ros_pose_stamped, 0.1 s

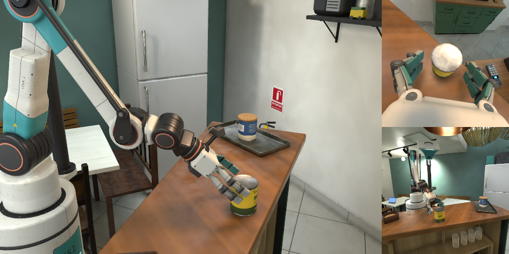R 625 140 82, 66 32 -68, 44 -90 -1, 106. Camera 786 -704 594, -31 88 -37, 94 33 0
pose: {position: {x: 0.6247, y: 0.1403, z: 0.0820}, orientation: {x: -0.893, y: -0.203, z: -0.391, w: 0.092}}
gripper: {position: 0.1060}

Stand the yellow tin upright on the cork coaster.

pose: {position: {x: 0.6408, y: 0.1488, z: 0.0653}, orientation: {x: -0.893, y: -0.203, z: -0.390, w: 0.092}}
